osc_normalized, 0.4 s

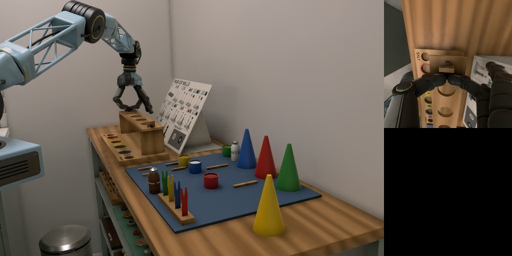R 888 339 137, -6 4 -100, 85 -52 -7, 2, tips 0 -16 159, 30 95 176, 0 9 161, -30 94 177. Base. Camera -261 -901 411, 78 59 -22, 60 -80 -4

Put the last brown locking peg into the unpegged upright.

[0.003, 0.008, 0.000, 0.000, 0.000, 0.000, 1.00, 0.000, 0.000, 0.000, 0.000, 0.000, 0.000, 0.000, 0.000, 0.000, 0.000, 0.000, 0.000, 0.000, 0.000, 0.000]
